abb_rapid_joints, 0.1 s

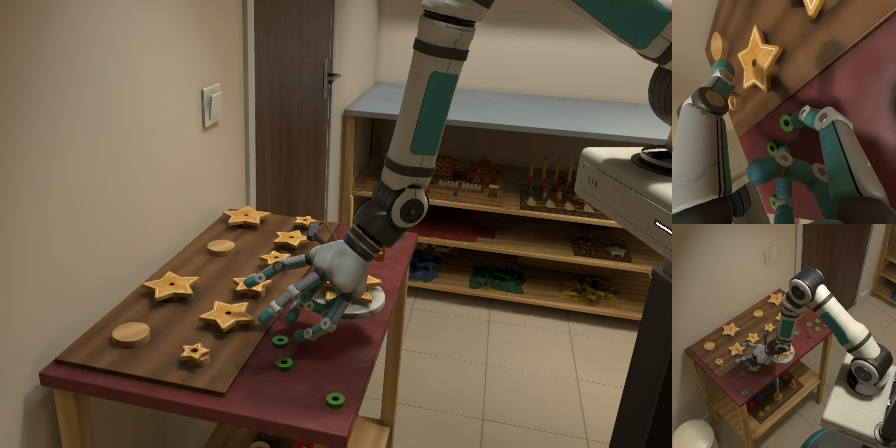R joints 15 49 121 -31 -33 -137, 610 -74 40, 65 11 -75, -70 47 -53, 77, tips 0 -93 146, 25 -8 147, -12 -17 93, -15 22 147, -86 -28 147. Torso joints 793. Base. Camera 684 790 566, -14 -91 -38, -99 14 4
MoveAbsJ [15.0,49.1,121.1,-31.0,-32.6,-136.6], vmax, fine, tool0;
g_MoveTo 77.5;
Set_thumb [0.0,-93.0,145.6];
Set_index [25.3,-8.4,146.9];
Set_middle [-12.0,-16.9,92.9];
Set_ring [-15.4,21.6,147.1];
Set_little [-85.5,-27.9,146.6];
Set_torso [792.8];
Set_base [0.0,0.0,0.0];

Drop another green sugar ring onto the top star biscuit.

MoveAbsJ [14.1,51.3,118.2,-30.6,-31.8,-136.2], vmax, fine, tool0;
g_MoveTo 77.3;
Set_thumb [0.0,-93.1,145.5];
Set_index [25.1,-8.2,147.0];
Set_middle [-12.4,-16.8,93.3];
Set_ring [-15.2,21.5,147.1];
Set_little [-85.5,-27.9,146.7];
